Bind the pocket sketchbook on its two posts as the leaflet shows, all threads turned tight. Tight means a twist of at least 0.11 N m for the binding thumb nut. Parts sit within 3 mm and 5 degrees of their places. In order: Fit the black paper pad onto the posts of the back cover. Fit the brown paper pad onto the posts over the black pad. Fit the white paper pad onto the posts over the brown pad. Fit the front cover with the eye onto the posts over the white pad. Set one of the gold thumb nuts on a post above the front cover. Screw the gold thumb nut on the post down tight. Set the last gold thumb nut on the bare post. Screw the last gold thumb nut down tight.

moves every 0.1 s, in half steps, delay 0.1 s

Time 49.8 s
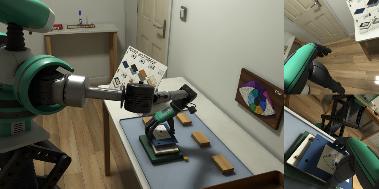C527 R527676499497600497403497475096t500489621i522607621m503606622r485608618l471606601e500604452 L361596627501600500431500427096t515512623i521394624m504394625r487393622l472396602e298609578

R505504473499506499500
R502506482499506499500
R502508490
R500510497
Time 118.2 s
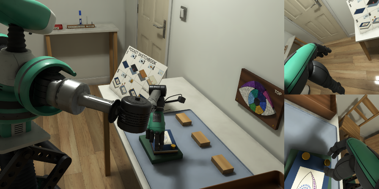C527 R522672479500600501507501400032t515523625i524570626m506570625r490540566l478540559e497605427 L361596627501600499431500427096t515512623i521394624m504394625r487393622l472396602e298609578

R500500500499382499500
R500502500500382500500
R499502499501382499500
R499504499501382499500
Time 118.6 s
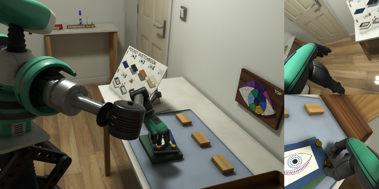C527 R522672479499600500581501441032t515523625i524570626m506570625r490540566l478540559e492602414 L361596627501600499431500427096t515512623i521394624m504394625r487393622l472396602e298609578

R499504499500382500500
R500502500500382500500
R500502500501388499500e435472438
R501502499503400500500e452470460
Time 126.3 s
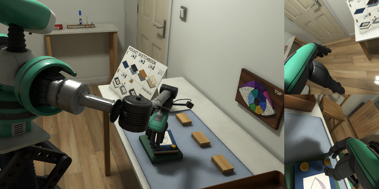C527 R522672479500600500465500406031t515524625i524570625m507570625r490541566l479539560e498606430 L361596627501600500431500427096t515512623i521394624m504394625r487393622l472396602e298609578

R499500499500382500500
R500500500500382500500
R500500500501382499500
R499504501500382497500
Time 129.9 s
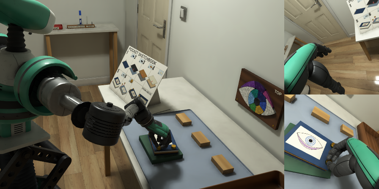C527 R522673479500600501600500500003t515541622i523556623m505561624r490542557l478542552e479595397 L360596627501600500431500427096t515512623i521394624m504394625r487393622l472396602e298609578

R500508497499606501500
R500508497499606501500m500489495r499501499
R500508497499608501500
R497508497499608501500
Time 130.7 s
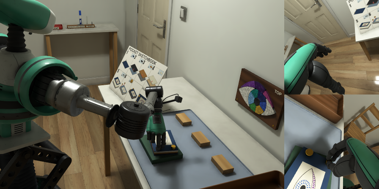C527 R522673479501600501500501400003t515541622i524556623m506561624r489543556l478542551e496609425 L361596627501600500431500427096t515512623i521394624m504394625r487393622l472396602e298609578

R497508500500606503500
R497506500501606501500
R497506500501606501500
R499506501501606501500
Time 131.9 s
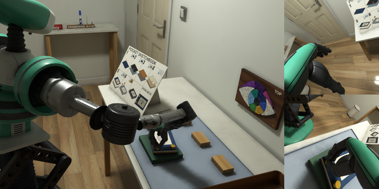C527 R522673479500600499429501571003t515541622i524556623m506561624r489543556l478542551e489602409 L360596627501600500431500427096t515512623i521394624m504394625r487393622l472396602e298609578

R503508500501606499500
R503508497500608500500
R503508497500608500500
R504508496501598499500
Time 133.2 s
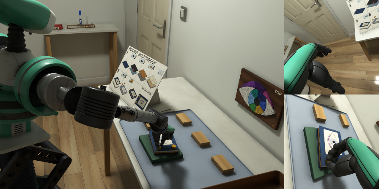C527 R522673479499600500536500593003t515541622i524556623m506561625r489543556l478542551e475582396 L361596627501600500431500427096t515512623i521394624m504394625r487393622l472396602e298609578

R500496500500438500500t499481503i501513502m501509501r500499507l500499503
R499498501500420500500i500508501m500507501l500500502
R500500503500408500500t500495500i499502500r500499503l500500502
R501500501500394500500l500500502
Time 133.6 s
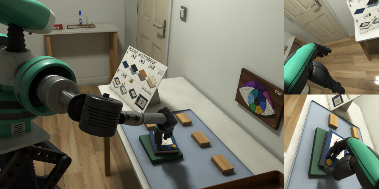C527 R522673478500600499495501600031t515524625i524570625m507570625r490541565l478540557e478589397 L361596627501600500431500427096t515512623i521394624m504394625r487393622l472396602e298609578

R500498500499384499500r500500501
R499498499499380499500l501499501
R501500499497380500500
R501500499497380500500
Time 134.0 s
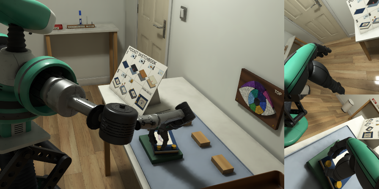C527 R522672479501600500423500563032t515523624i523570625m506570625r490540566l478540559e488602408 L361596627501600500431500427096t515512623i521394624m504394625r487393622l472396602e298609578

R501500499496380498500e532532576
R501500499497382497500
R501500501497382497500
R500502500497380497500e515498543
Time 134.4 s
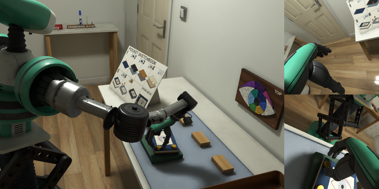C527 R522672479500600501402500480032t515523624i523570625m506570625r490540566l479539560e495610424 L361596627501600500431500427096t515512623i521394624m504394625r487393622l472396602e298610578

R501502499497380497500e512474525
R501500499497380497500e507468507
R501500499499380499500
R500500500499380499500
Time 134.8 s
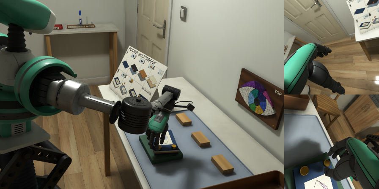C527 R522672479500600500454501411032t515523624i523570625m506570625r490540566l479539560e498607430 L361596627501600500431500427096t515512623i521394624m504394625r487393622l472396602e298609578

R500502500499380499500
R500504500499382499500
R499504499500382500500
R499504499500382500500
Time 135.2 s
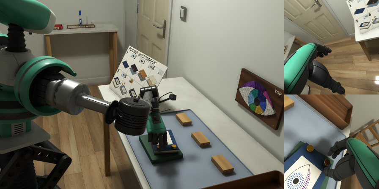C527 R522673479500600500541500409032t515523624i523570625m506570625r490540566l479539560e495604422 L361596627501600500431500427096t515512623i521394624m504394625r487393622l472396602e298609578

R500504500500382500500
R500504500500380500500
R499502499500398500500
R499500499501444499500
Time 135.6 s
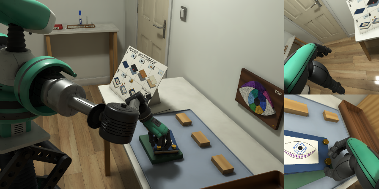C527 R522674479499600499597501474032t515523624i523570625m506570625r490540566l479539560e485599404 L361596627501600499431500427096t515512623i521394624m504394625r487393622l472396602e298609578

hold
hold
hold
hold
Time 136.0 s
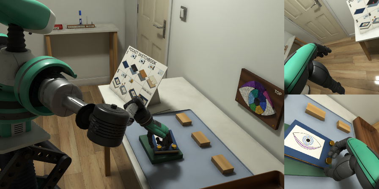C527 R522674479500600500600500499032t515523624i523570625m506570625r490540566l479539560e481597399 L361596627501600500431500427096t515512623i521394624m504394625r487393622l472396602e298609578

R503498500t500502500m500499500
R506498503t500507500i500494500m500493500
Rt500512500i500489500m500488500
Rt500511500i500489500m500489500
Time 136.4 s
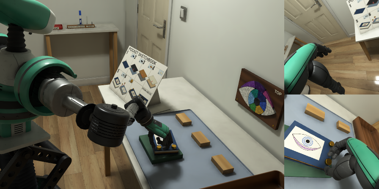C527 R523674479500600500600500498024t515527624i523566625m506566625r490540566l479539560e481597400 L361596627501600500431500427096t515512623i521394624m504394625r487393622l472396602e298609578

Rt500503499i500499500m500498499
Rt501511495i499498498m500497497r500500498l500500498
Rt502522491i498493496m499492495r500500497l500500497
Rt503526489i498488495m499489494r500500497l501500497
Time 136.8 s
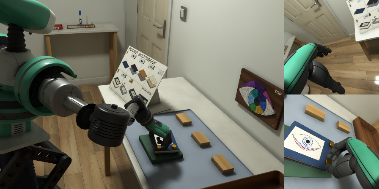C527 R523674479500600500600500498012t515534623i523561624m506561624r490540565l479539558e481597400 L361596627501600500431500427096t515512623i521394624m504394625r487393622l472396602e298609578

Rt502517494i499492497m500492496r500500497l501501497
Ri500495499m500492497r500500497
R500502500t502514494r500500497l500500498
Rt502515493i499494498m499491496r500500497l500500498
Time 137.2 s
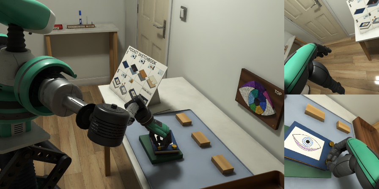C527 R523673479500600500600500498004t516540622i523558623m506560624r490540561l479540555e481597400 L361596627501600500431500427096t515512623i521394624m504394625r487393622l472396602e298609578

Rt502516493i499494498l500500498
R500508500t502517492i499493497m500490495r500501498l500501498
R500512500t502518492r500501498
R500514500t503519491i499493497m500490495l500501499
R500516500
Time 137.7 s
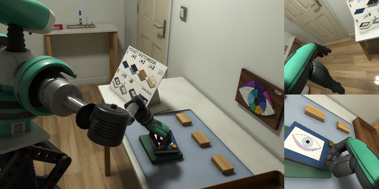C527 R523674479500600500600500498003t516540622i523557623m506560624r490541558l479540552e481597400 L360596627501600500431500427096t515512623i521394624m504394625r487393622l472396602e298609578

Rr499501499l500501499
hold
hold
R500516500500522503500r500501499
R500518500500564503500
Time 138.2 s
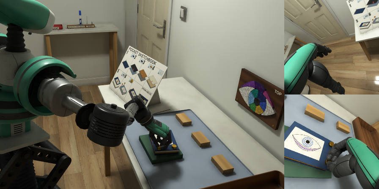C527 R523674479500600500600500496003t516540622i523557623m506560624r490542557l478542551e481597400 L360596627501600500431500427096t515512623i521394624m504394625r487393622l472396602e298609578

R500518500500594503500
R500518500500604503500
R500518500499606501500
R499518499497606503500
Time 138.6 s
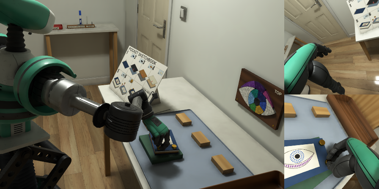C527 R523674479500600501576500435003t515540621i523557623m506560624r490542556l478542551e490602412 L360596627501600500431500427096t515512623i521394624m504394625r487393622l472396602e298609578

R499518499498606504500
R499518499500606503500
R499518499500606503500
R497518497500606503500
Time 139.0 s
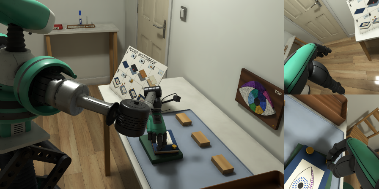C527 R523674479501600501508501400003t516540621i523557623m506560624r490542556l478542551e496608426 L360596627501600500431500427096t515512623i521394624m504394625r487393622l472396602e298609578

R497518497500606503500
R499518499500604503500
R499518499500604503500
R499518499501606501500
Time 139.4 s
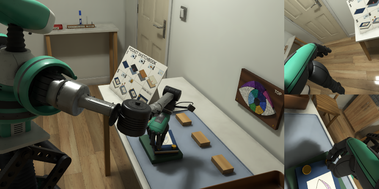C527 R523674479501600500436501424003t516540622i523557623m506560624r490542556l478542551e497611431 L360596627501600500431500427096t515512623i521394624m504394625r487393622l472396602e298609578

R499516499501606501500
R497516500501606501500
R497516500500592503500
R497516500500570503500
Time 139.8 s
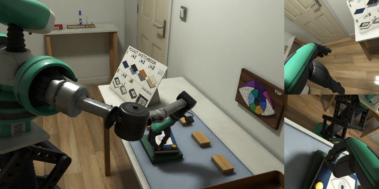C527 R523674479501600500400501490003t516540622i523557623m506559624r490542556l478542551e496610425 L360596627501600500431500427096t515512623i521394624m504394625r487393622l472396602e298609578

R499518501501552501500
R499516501501546501500
R499516501501546501500
R499518501501546501500
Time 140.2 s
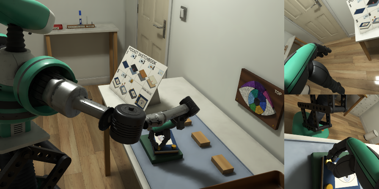C527 R523674479501600500404501529003t515540622i523556623m506560624r490542556l478542551e493608418 L360596627501600500431500427096t515512623i521394624m504394625r487393622l472396602e298609578

R499518501501546501500
R499516501500546503500
R500516503500540503500
R500516503501528501500
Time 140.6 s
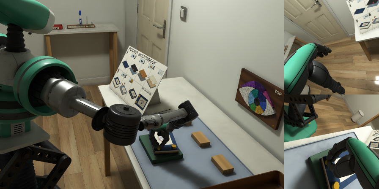C527 R523674479501600500419501559003t514540621i523556623m506560624r490542556l478542551e490604411 L360596627501600500431500427096t515512623i521394624m504394625r487393622l472396602e298609578

R500518503500520500500
R500518503499516501500
R500518503500516503500
R500518503501516501500
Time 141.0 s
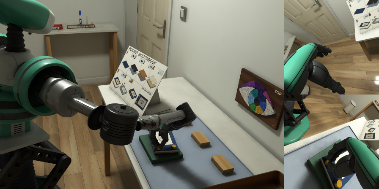C527 R522674479501600500429501570003t513540621i524556623m506560624r490542556l478542551e488602408 L360596627501600500431500427096t515512623i521394624m504394625r487393622l472396602e298609578

R500518503500516500500
R501518504499516501500
R501518504499516501500
R501518504501516501500
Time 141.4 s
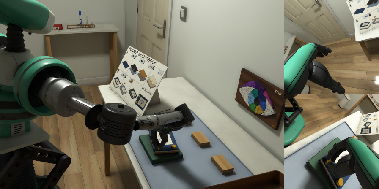C527 R522674479501600500437501578003t513540621i524556622m506560624r490542556l478542551e486600406 L360596626501600500431500427096t515512623i521394624m504394625r487393622l472396602e298609578

R501518501501516501500
R503518503499516501500
R503518503499522501500
R503518503500534500500
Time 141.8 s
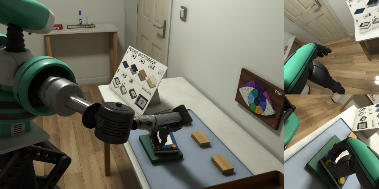C527 R522674479501600500447501584003t512540621i524555622m506560624r490542556l478542551e485598404 L360596627501600500431500427096t515512623i521394624m504394625r487393622l472396602e298609578

R501518501500544500500
R503502500499490501500
hold
hold
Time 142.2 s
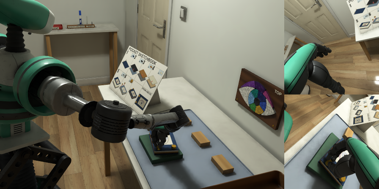C527 R522674479501600499452501588003t513540621i524556623m506560624r490542556l478542551e483596402 L360596627501600500432500427096t515512623i521394624m504394625r487393622l472396602e298609578

hold
hold
R501502499500480500500t505517493i498494498r500501500
R501500499500462500500t504507498i499500500m500495498r500499502l500499501
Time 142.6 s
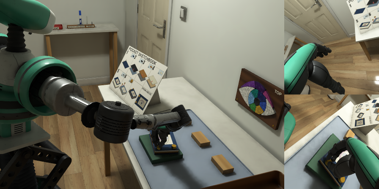C527 R523674479500600499449501586003t513541621i524556623m506560624r490542556l478542551e484597403 L360596627501600500431500427096t515512623i521394624m504394625r487393622l472396602e298609578

R501498501500454500500t502492502i500508502m500504500r500499504l501498505
R500496500500456500500t500483503i501512502m501509501r500499505
R500494500500472500500t499481503i501513502m501510501r500499504l501499506
R500494500500484500500t499486502i500507501r500500502
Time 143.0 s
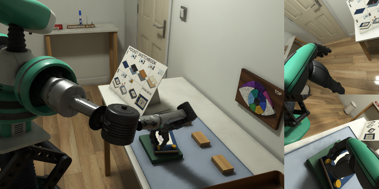C527 R523673479500600500425500566021t515530624i524566625m506566625r490541561l479540556e488602408 L361596627501600500431500427096t515512623i521394624m504394625r487393622l472396602e298609578

R499488499500460500500t500496500i500502500m500502500r500500502l500499502
R497484500500426500500r500500502l500500502
R499482501499410499500r500500502
R500482503497408500500t500501500r500500502
